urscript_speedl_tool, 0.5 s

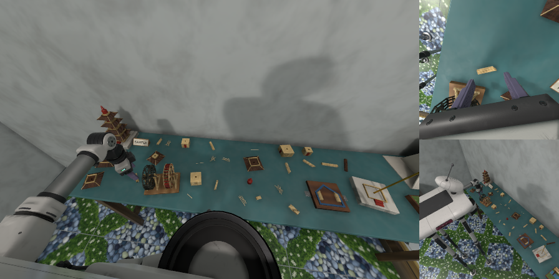R -356 586 331, 7 100 4, -53 0 85, 64. Base. Camera 638, 0 74 67, 100 0 0

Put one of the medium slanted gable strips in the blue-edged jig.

speedl(in_tool([0.007, -0.005, 0.057, 0.00, 0.00, -0.02]), a=5)
rq_move(107)
set_base([0.000, 0.000, 0.000])
